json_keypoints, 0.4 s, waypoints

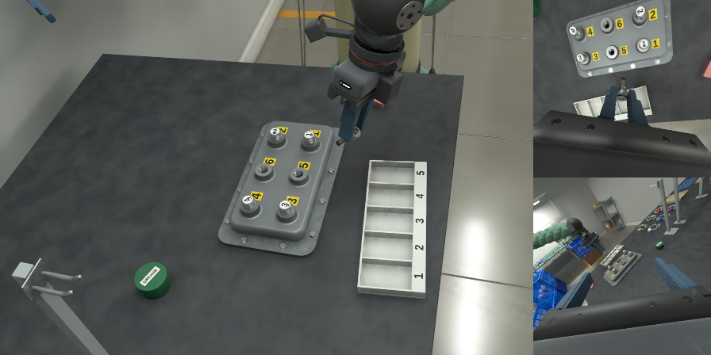R 814 -270 286, 47 84 -27, 80 -54 -27, 110. L 888 208 138, 11 -23 -97, -93 32 -18, 19. Camera 1469 387 718, -58 -34 -74, -35 92 -15
{"right": {"points": [756.9, -370.8, 318.1, 761.9, -235.2, 303.1, 865.8, -305.2, 268.4]}, "left": {"points": [874.3, 235.5, 253.8, 869.8, 214.2, 134.2, 905.7, 201.7, 141.3]}}

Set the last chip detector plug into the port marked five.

{"right": {"points": [756.8, -371.3, 317.8, 761.8, -235.7, 302.9, 865.8, -305.7, 268.3]}, "left": {"points": [879.7, 141.4, 253.6, 897.4, 157.9, 135.6, 913.5, 146.4, 138.1]}}
